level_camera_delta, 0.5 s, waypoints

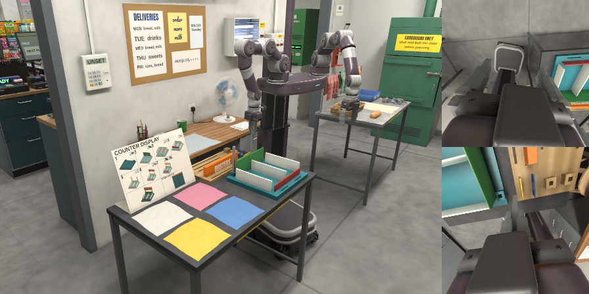R 184 629 1802, -1 100 1, -76 -2 65, 11. L 698 539 1697, 0 100 0, -83 0 -56, 94. Base. Camera 832, 0 37 93, 100 1 0

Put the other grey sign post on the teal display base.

R539517470499500499489 L500500500500500500500 B500500500
